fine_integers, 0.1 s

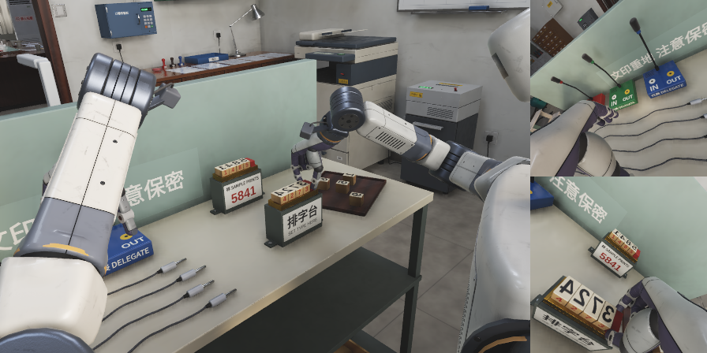R 515 -372 881, 1 -1 -100, 94 -35 1, 16, tips 15 25 124, 16 67 125, 6 45 63, -10 43 56, -22 42 51. L 618 126 1012, 0 0 -100, -100 0 0, 96, tips 15 12 123, 21 -106 124, 4 -106 125, -13 -107 122, -28 -104 102. Camera 137 462 1295, 47 -79 -40, -87 -49 -5
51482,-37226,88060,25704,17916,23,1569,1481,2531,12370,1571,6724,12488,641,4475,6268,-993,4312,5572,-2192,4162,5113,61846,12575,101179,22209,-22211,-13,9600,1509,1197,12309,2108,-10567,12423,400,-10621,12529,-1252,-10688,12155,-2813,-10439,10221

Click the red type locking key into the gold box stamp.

51463,-37214,88432,25713,17917,4,90,2049,6396,10683,2240,2906,10669,643,4478,6259,-1008,4253,5589,-2118,4090,5123,61850,12587,101210,22211,-22206,-11,9600,1509,1198,12309,2108,-10567,12423,400,-10621,12529,-1252,-10688,12155,-2813,-10439,10221
